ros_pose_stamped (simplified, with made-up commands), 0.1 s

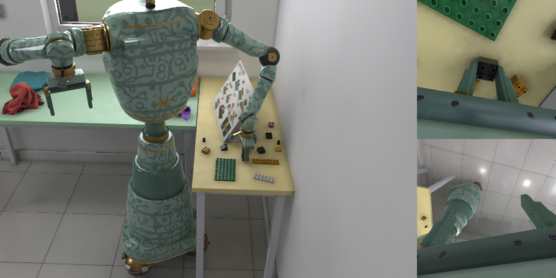R 361 -391 527, 1 0 -100, 0 -100 0, 110. L 239 366 25, -1 1 -100, -97 25 1, 30. Base. Camera 1621 -495 1233, -74 36 -57, 42 91 2
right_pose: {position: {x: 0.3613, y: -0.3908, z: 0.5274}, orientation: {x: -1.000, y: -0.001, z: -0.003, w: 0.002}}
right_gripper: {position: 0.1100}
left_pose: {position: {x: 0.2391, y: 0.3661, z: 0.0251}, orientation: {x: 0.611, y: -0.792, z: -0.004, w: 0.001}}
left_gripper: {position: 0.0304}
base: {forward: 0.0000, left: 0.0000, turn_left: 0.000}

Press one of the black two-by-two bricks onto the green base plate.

right_pose: {position: {x: 0.3613, y: -0.3911, z: 0.5273}, orientation: {x: -1.000, y: -0.001, z: -0.003, w: 0.003}}
left_pose: {position: {x: 0.2419, y: 0.3599, z: 0.0418}, orientation: {x: 0.604, y: -0.797, z: -0.004, w: 0.001}}
left_gripper: {position: 0.0206}
base: {forward: 0.0002, left: 0.0002, turn_left: 0.000}
